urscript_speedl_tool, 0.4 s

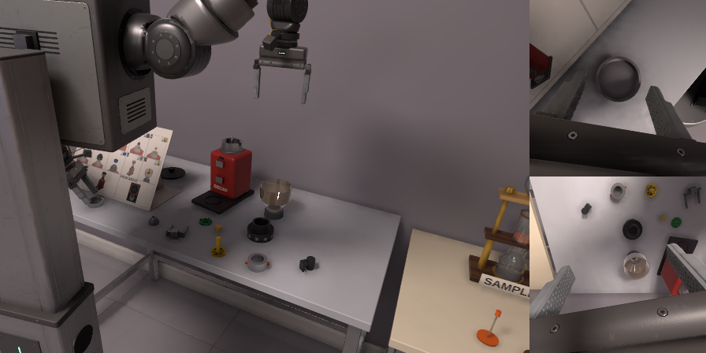R 52 210 950, 0 100 0, -98 0 22, 110. L -586 666 1198, 50 87 4, 8 0 -100, 72. Base. Camera 703, 3 42 91, 100 -6 0

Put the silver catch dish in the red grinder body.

speedl(in_tool([0.000, 0.000, 0.000, 0.00, 0.00, 0.00]), a=5) # right
rq_move(0) # right
speedl(in_tool([0.001, -0.001, 0.034, 0.00, 0.00, 0.00]), a=5) # left
rq_move(88) # left
set_base([0.000, 0.000, 0.000])
